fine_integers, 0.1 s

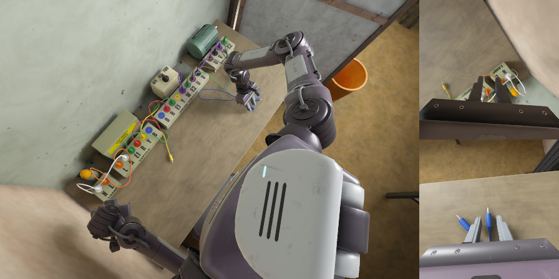R 239 -464 842, -51 0 -86, 0 100 0, 30. L 386 248 1050, 21 0 -98, 68 71 15, 24. Base. Camera 173 60 1939, 11 -23 -97, -80 -59 5
23878,-46351,84182,-22,-26107,27,3007,38643,24822,105036,11148,27291,1228,2368,0,0,0

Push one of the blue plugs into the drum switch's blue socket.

23859,-46297,83844,-23,-26131,29,3007,38649,24843,105030,11146,27289,1222,2368,2,-23,1
